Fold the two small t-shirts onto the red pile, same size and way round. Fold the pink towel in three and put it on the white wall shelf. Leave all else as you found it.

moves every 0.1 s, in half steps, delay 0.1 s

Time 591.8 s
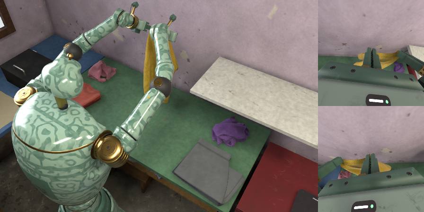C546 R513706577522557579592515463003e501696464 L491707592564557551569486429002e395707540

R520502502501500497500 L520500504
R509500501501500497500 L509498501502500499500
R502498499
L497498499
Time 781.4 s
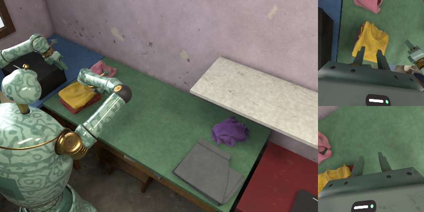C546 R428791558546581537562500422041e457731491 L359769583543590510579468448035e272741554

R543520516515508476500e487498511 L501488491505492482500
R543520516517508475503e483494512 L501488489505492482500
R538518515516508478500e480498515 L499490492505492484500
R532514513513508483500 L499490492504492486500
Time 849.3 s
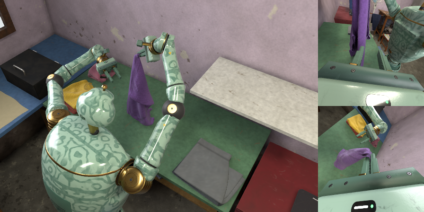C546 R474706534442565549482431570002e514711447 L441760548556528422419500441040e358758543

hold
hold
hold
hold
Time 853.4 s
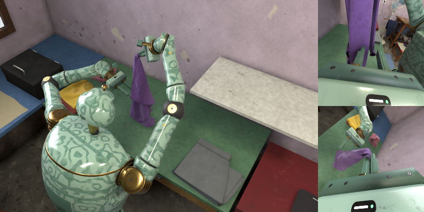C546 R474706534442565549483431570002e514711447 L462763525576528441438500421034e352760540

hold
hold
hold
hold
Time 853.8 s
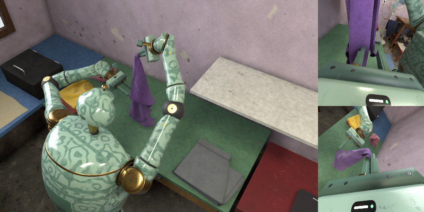C546 R474706534442565549483431570002e514711447 L462763525576528441438500421034e352760540

hold
hold
hold
L490496503500496500503
L481494506500492500505
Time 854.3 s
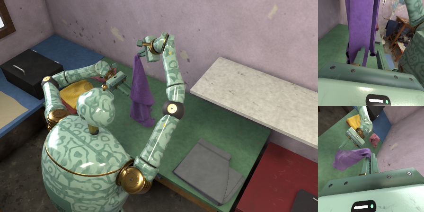C546 R474706534442565549483431570002e514711447 L462763525576528441438500421034e352760540

L471492507500490500500
L466490507500488500500
L468492504500490500500
L472494499500494500500
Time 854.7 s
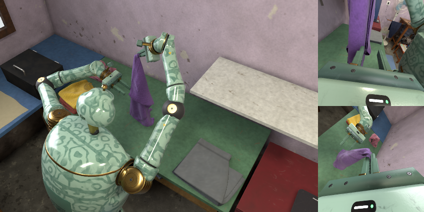C546 R474706534442565549483431570002e514711447 L457761527580528447445500417039e344759536

L479494494500496500500
L485496492
L492498494
hold
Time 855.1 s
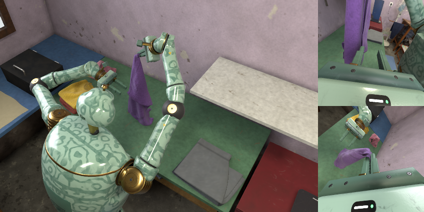C546 R474706534442565549483431570002e514711447 L452761526582528450448500415039e339758533

hold
hold
hold
hold
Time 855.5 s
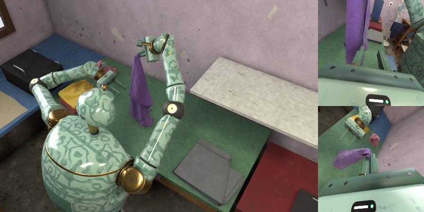C546 R474706534442565549483431570002e514711447 L452761526582528450448500415039e339758533

hold
hold
hold
hold
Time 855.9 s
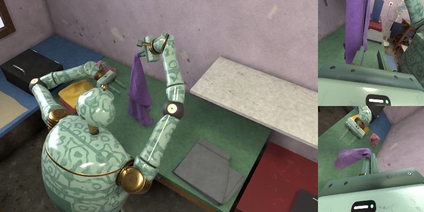C546 R474706534442565549482431570002e514711447 L452761526582528450448500415039e339758533

hold
hold
hold
hold
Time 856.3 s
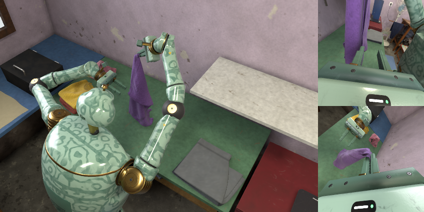C546 R474706534442565549483431570002e514711447 L452761526582528450448500415039e339758533

hold
hold
hold
hold
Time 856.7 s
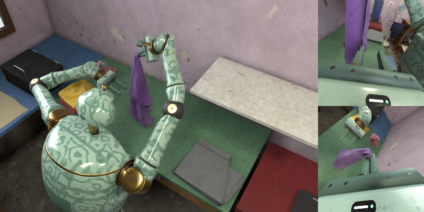C546 R474706534442565549483431570002e514711447 L452761526582528449448500415039e339758533

hold
hold
hold
hold
L501498502500496500500
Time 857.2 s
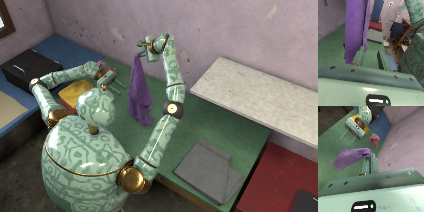C546 R474706534442565549483431570002e514711447 L452761526582528450448500415039e339758533

L506498504500494500500
L511498507500490500500
L513498508502486499500
L514498504502486499500
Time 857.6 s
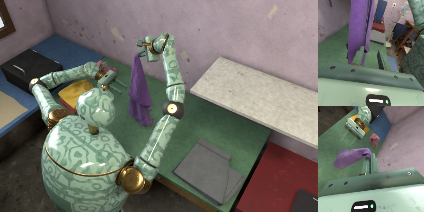C546 R474706534442565549483431570002e514711447 L453760528585528455453500412039e338757533

L515498499500488500500
L515498495
L517500493500498500500
L518504490
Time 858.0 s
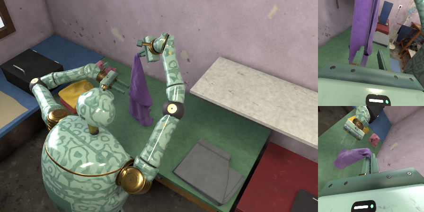C546 R474706534442565549483431570002e514711447 L457760528588528461459500409039e339757533

L517504486
L517504486e511496507
L517504486
L513502487
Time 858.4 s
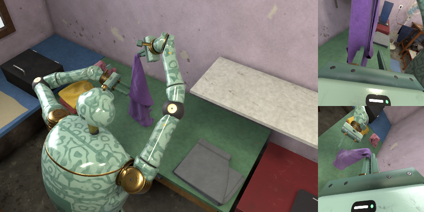C546 R474706534442565549482431570002e514711447 L461761525588528461459500409039e342757535

L508502491
hold
hold
hold
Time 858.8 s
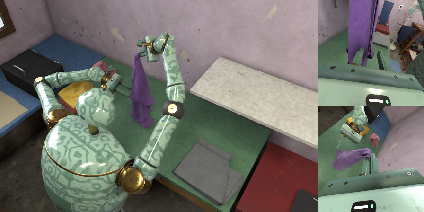C546 R474706534442565549483431570002e514711447 L462762524588528461459500409039e343757536

hold
hold
hold
hold
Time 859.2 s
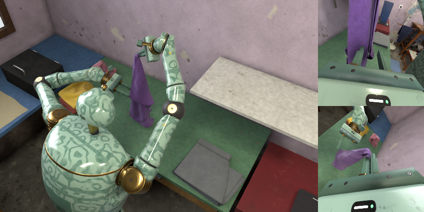C546 R474706534442565549483431570002e514711447 L462762524588528461459500409039e343757536

hold
hold
hold
hold
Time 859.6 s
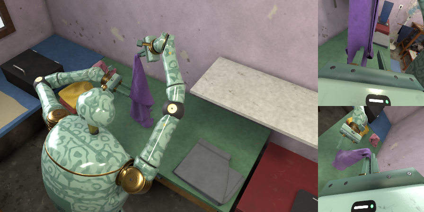C546 R474706534442565549483431570002e514711447 L462762524588528461459500409039e343757536

hold
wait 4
L501500496500498500500
L499500492
L496500487500496500500
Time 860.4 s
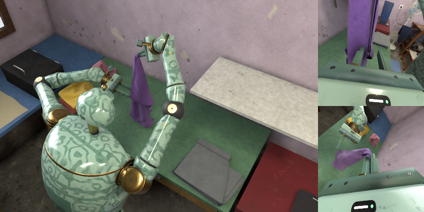C546 R474706534442565549482431570002e514711447 L463762523588528461460500408039e343757536

L495500485500494500500
L494500483499494498500
L494500483499496498500
L495500485500496500500
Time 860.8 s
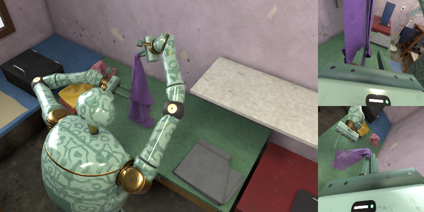C546 R474706534442565549482431570002e514711447 L462762520590527465463500407039e341757534

L496500489500496500500
L497500490500496500500
L498500492
hold
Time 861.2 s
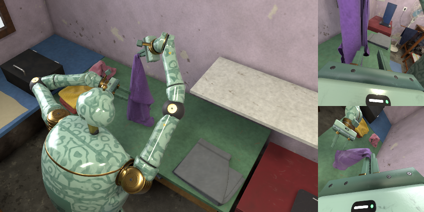C546 R474706534442565549482431570002e514711447 L461762518591527467466500406039e339756533

hold
hold
hold
hold
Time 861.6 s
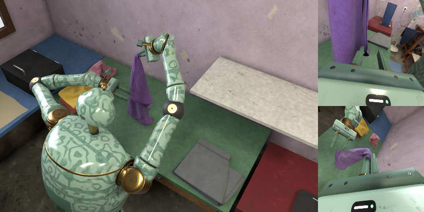C546 R474706534442565549483431570002e514711447 L461762518591527467466500406039e339756533

hold
hold
hold
hold
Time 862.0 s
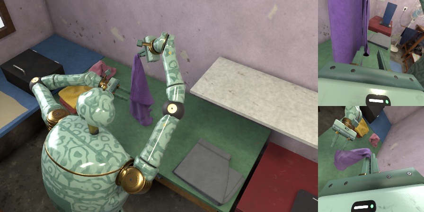C546 R474706534442565549483431570002e514711447 L461762518591527467466500406039e339756533

hold
hold
hold
hold
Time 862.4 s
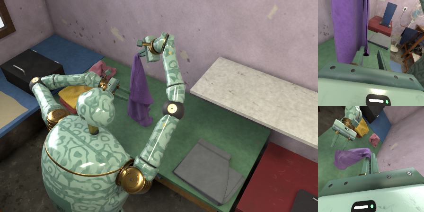C546 R474706534442565549483431570002e514711447 L461762518591527467466500406039e339756533

hold
hold
hold
hold
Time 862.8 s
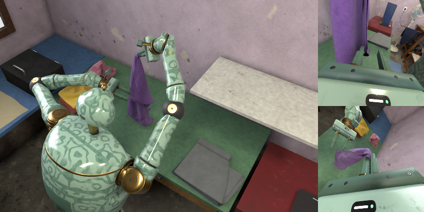C546 R474706534442565549483431570002e514711447 L461762518591527467466500406039e339756533

hold
hold
hold
hold
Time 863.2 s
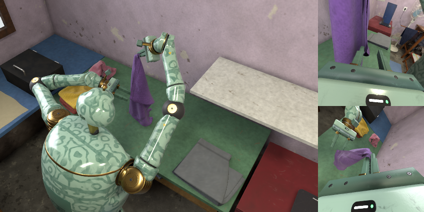C546 R474706534442565549483431570002e514711447 L461762518591527467466500406039e339756533

hold
hold
hold
hold
hold
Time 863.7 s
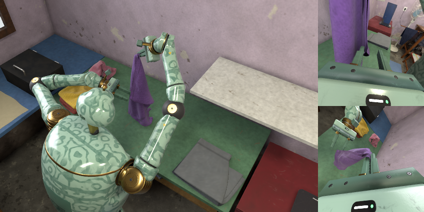C546 R474706534442565549483431570002e514711447 L461762518591527467466500406039e339756533

hold
hold
hold
hold
L504498501
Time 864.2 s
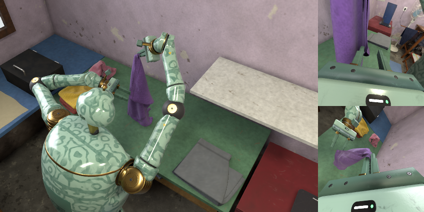C546 R474706534442565549483431570002e514711447 L461762518591527467466500406039e339756533

L509496503
L514496504500502500500
L517498501500506500500
L518500496500512500500
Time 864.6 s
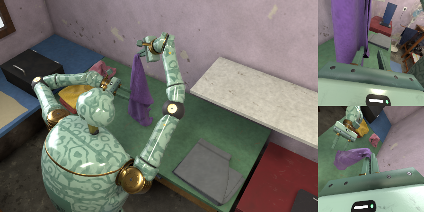C546 R474706534442565549483431570002e514711447 L463762518590527466465500406039e341756535

L516502497500516500500
L515504495500516500500
L513504494500514500500
L508502493500510500500
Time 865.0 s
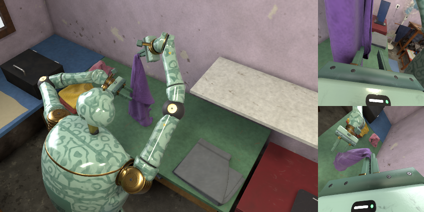C546 R474706534442565549483431570002e514711447 L467763518586527456454500411039e348759538

L504502494500506500500
L503500497500504500500
hold
L499500498
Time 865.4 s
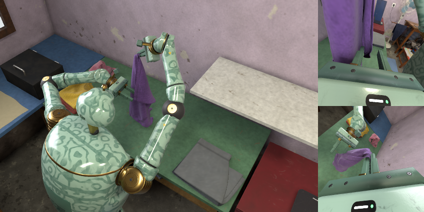C546 R474706534442565549482431570002e514711447 L468763517583527452450500413039e351760540

hold
hold
hold
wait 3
L503500495500500500490
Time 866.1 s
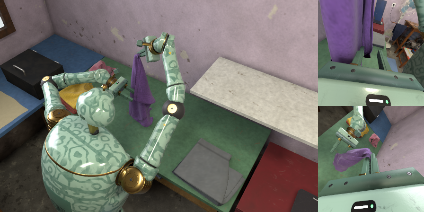C546 R474706534442565549483431570002e514711447 L468763517583527452450500413039e351760540

L508502491500500500479
L510502491
L510502491500500500491
L508502491
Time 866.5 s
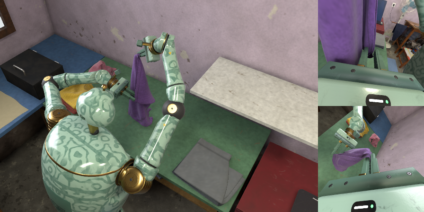C546 R474706534442565549483431570002e514711447 L470764516583527452450500413008e352760540

hold
hold
L500498500500500500495
hold
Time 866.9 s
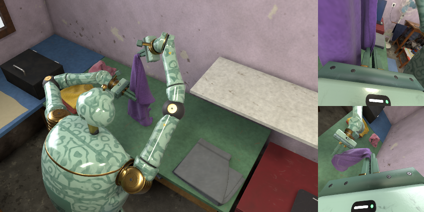C546 R474706534442565549482431570002e514711447 L471764515583527452450500413002e353760541

hold
L499500498
hold
hold
hold
